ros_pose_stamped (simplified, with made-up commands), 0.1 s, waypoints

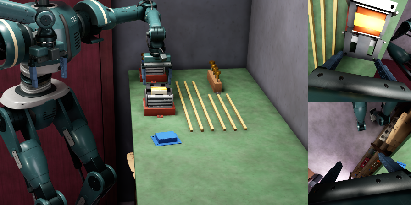R 291 -198 1051, 0 0 -100, 0 100 0, 110. L 301 345 891, 0 0 -100, -71 -70 0, 96. Base. Camera 1562 -1133 1623, -60 70 -39, 76 65 0
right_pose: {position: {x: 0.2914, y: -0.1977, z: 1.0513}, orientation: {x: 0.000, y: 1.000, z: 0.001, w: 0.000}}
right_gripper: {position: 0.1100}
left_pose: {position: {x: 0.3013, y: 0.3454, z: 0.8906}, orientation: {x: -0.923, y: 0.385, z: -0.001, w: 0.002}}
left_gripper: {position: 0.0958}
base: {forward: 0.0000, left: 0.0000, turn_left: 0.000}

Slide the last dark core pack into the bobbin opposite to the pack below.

right_pose: {position: {x: 0.2912, y: -0.1976, z: 1.0518}, orientation: {x: 0.000, y: 1.000, z: 0.001, w: 0.000}}
left_pose: {position: {x: 0.3035, y: 0.3444, z: 0.8879}, orientation: {x: -0.924, y: 0.382, z: 0.002, w: 0.001}}
left_gripper: {position: 0.0825}
base: {forward: 0.0003, left: 0.0001, turn_left: 0.000}
